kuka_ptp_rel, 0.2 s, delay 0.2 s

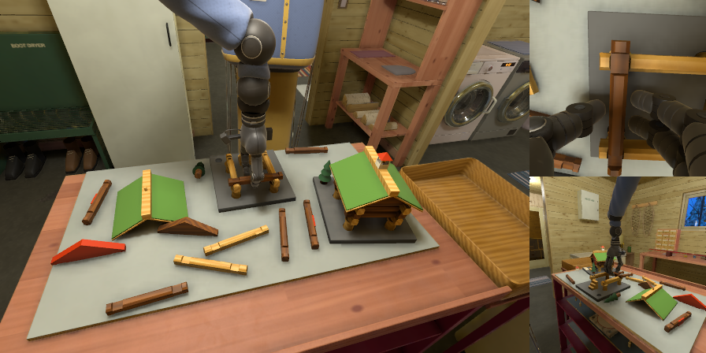R joints 104 20 -123 108 -59 5 -19, 695 -30 102, -1 2 -100, -97 -26 0, 26, tips 0 -25 177, 15 23 178, -15 23 178. Torso joints 817. Base. Camera 1296 -7 617, -76 1 -65, -2 100 5

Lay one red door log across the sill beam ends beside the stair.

PTP_REL {A1 1.86, A2 1.74, A3 -0.99, A4 0.82, A5 0.19, A6 1.57, A7 -2.16}
GRIP(29.9)
SET_thumb({thumb_x 0.0, thumb_y -2.9, thumb_z 0.1})
SET_index({index_x 0.0, index_y 2.9, index_z 0.1})
SET_middle({middle_x 0.0, middle_y 2.9, middle_z 0.1})
SET_torso({t1 -1.1})
